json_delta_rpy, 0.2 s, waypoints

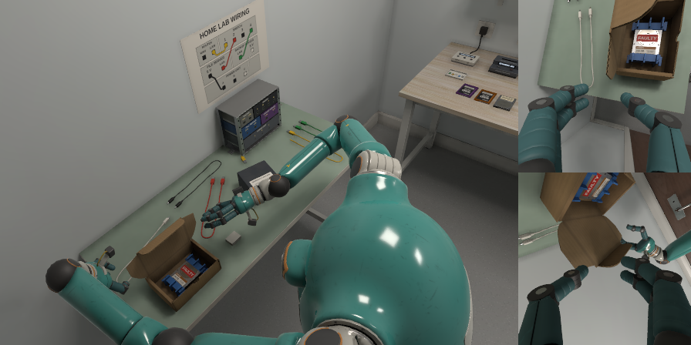R 481 -140 177, 77 61 -18, -46 73 51, 46, tips 0 -32 145, 12 31 146, -12 31 147. L 654 105 156, 10 -48 -87, -93 26 -25, 45, tips 0 32 145, 12 -31 147, -12 -31 147. Base. Camera 12 481 1077, 30 -65 -70, -94 -32 -9

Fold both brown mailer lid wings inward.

{"right": {"position": {"x": 6.5, "y": -15.0, "z": -3.7}, "rotation": {"roll": -15.6, "pitch": 0.7, "yaw": 1.9}, "thumb": {"thumb_x": 0.0, "thumb_y": -0.3, "thumb_z": -0.1}, "index": {"index_x": 0.0, "index_y": 0.0, "index_z": -0.1}, "middle": {"middle_x": 0.0, "middle_y": 0.0, "middle_z": 0.1}}, "left": {"position": {"x": -0.3, "y": 0.1, "z": -0.3}, "thumb": {"thumb_x": 0.0, "thumb_y": -0.3, "thumb_z": -0.2}, "index": {"index_x": 0.0, "index_y": -0.1, "index_z": 0.0}, "middle": {"middle_x": 0.0, "middle_y": -0.1, "middle_z": 0.0}}}
